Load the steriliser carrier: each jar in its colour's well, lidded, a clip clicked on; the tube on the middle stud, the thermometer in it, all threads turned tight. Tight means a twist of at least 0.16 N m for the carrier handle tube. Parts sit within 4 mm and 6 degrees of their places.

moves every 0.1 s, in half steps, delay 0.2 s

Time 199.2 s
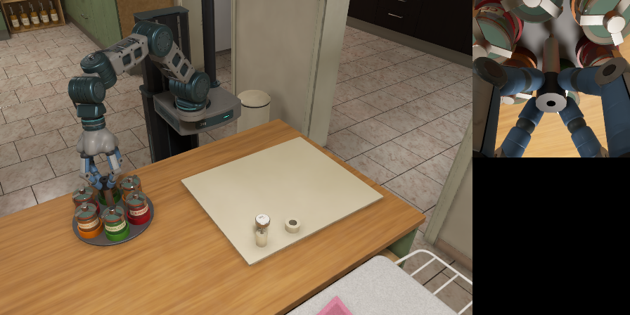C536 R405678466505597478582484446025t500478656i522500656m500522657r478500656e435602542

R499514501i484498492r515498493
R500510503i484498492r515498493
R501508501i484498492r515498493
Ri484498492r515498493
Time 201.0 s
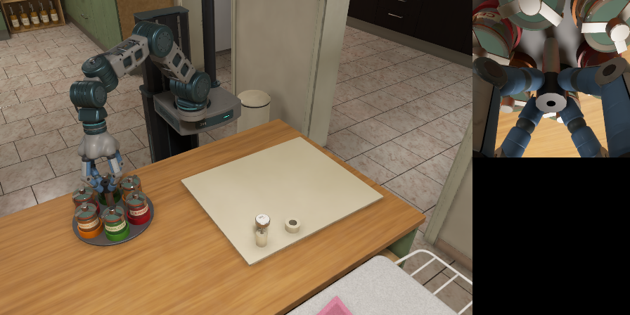C536 R405681466505597478582484446025t500478656i522500656m500522657r478500656e435602542

Ri484498492r515498493
R500500500t500510495i482498491m500482491r517498492
R500504500t500511495i480498490m500481490r519498491
R501508501t500509496i485498493m500485493r515498494
Rt500503499i495499498m500495498r505499498
Rt500499500i501500500m500501500r499500500
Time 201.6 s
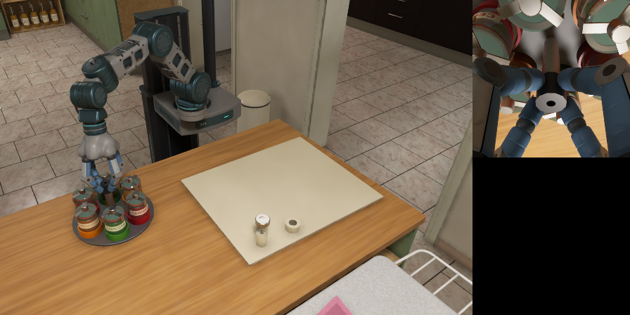C536 R405682466505597478582484446025t500478656i522500656m500522657r478500656e435602542

R500498500t500497500i503500500m500503500r497500500
Rt500495500i505500500m500505500r495500500
Rt500493501i506500500m500508500r493500500
Ri506500500
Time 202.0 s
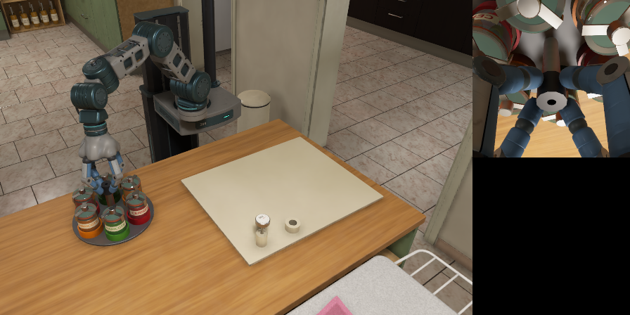C536 R405682466505597478582484446030t500475656i525500657m500524657r476500657e435602542

Rm500504500
R500500500501498499500
R500500500503486500500
R500500500504472502500r499500500
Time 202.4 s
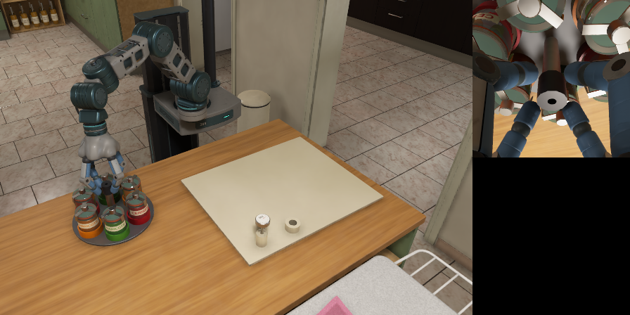C536 R405682466505597478582484446043t500469657i531500657m500531657r470500657e435602542

R499500499504464502500
R499502499504462502500
R500502500504464502500
R501500499506464503500
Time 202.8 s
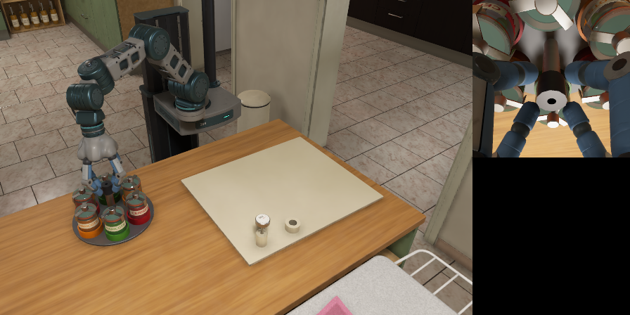C536 R405682466508598481590485460043t500469657i532500657m500531657r469500657e433604540

R501500499506464503500
R499502499503464503500
R500502500503464503500
R500500500504464504500
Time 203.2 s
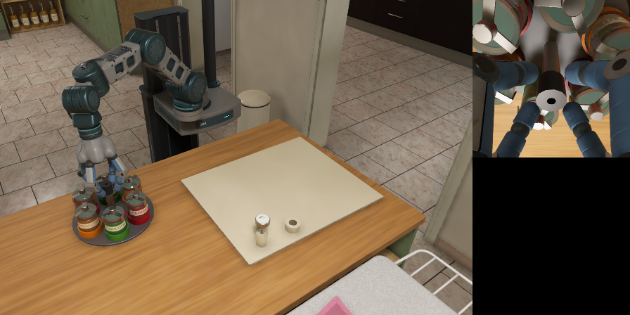C536 R405682466510599488599488488043t500469657i532500657m500531657r469500657e430606537

R501500499504464504500
R501500499503464503500
R501500499501462504500
R500500500503464506500e509514489
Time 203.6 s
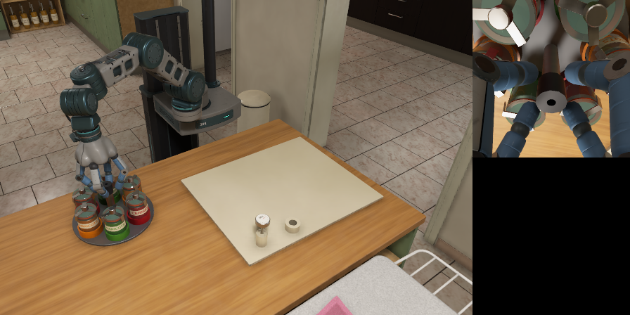C536 R405683466510599493599491514043t500469657i532500657m500531657r469500657e428608535

R501500499503464506500
R501500499503464506500
R500500500501464504500
R500500500501464504500
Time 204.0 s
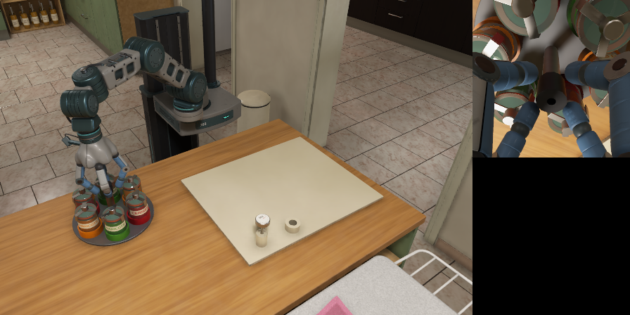C536 R406683466508600497593494536043t500469657i532500657m500531657r469500657e429611533

R500500500500464506500
R501500499501464507500
R503500500501464507500
R501500499500464506500
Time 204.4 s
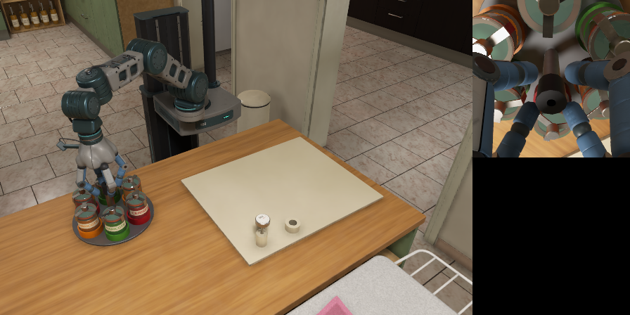C536 R405683466505600499578496562043t500469657i532500657m500531657r469500657e431612531

R500500500500464506500
R500500500500466506500
R501500499498478504500
hold
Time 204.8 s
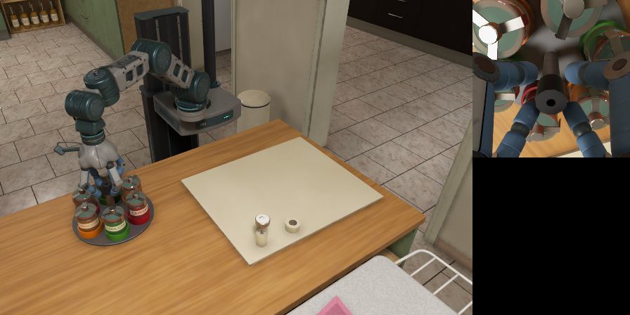C536 R405683466502600500560499580043t500469657i532500657m500531657r469500657e435611531

hold
Rt500506500i496500500m500495500r505500500
Rt500511500i490500500m500489500r511500500
Rt500510500i490500500m500489500r511500500
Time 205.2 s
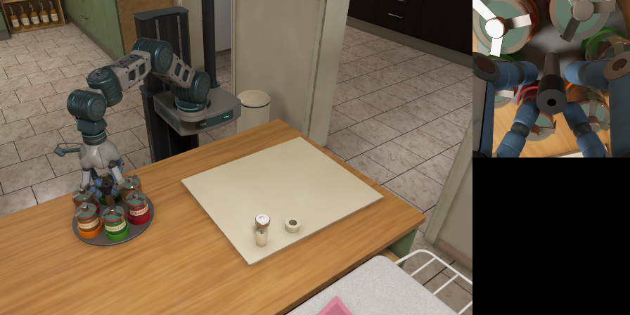C536 R405683466500600500555500584043t500469657i532500657m500531657r469500657e436611531

Rt500505500i494500501m500495500r504500500
Rt500499500i496500501m500501500
Rt500506497i493500497m500491496r508500497
Rt500512495i486500493m500483492r516500493
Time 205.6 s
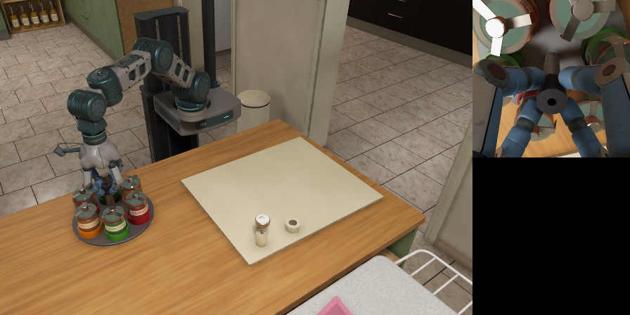C536 R405683466500600500555500584027t500478658i524500658m500524658r477500658e436611531

Rt500512495i486500492m500482492r517500492
hold
Rt500510495i486500493r515500493
Rm500483492
Ri485500492r516500492
hold
Rt500511495i484500492m500482491
R501498501500522500500m500481491r517500492
R501498501500564500500i483500491r518500491
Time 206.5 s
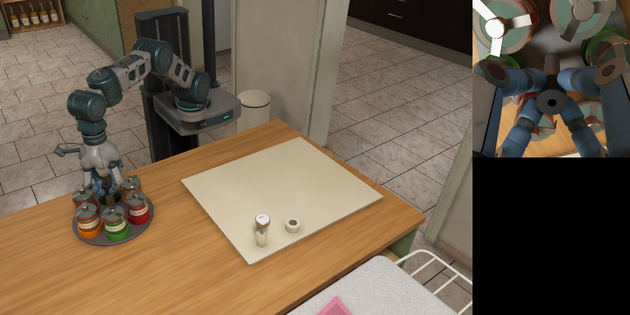C536 R405683466500600500555500584024t500479657i522500657m500523657r479500657e436611531

R501498501500596500500t500512494m500480490
R501498501500608500500t500513494i481500490m500478489r520500490
R501498501500610500500t500514493i480500489m500477488r521500489
R501498501500610500500
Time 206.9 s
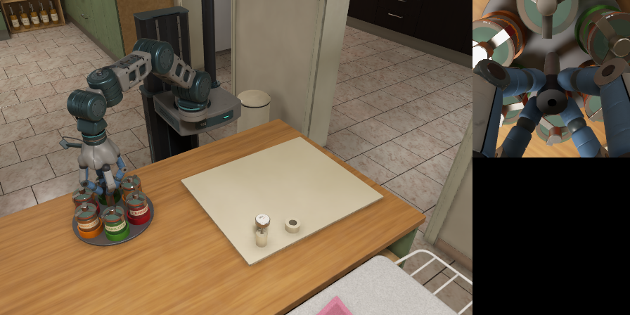C536 R405683466500600499587500549024t500479657i522500657m500523657r479500657e436611531

R503498500501608499500e507512496
R501498499501608499500
R501498499500608500500
R503498500500608500500
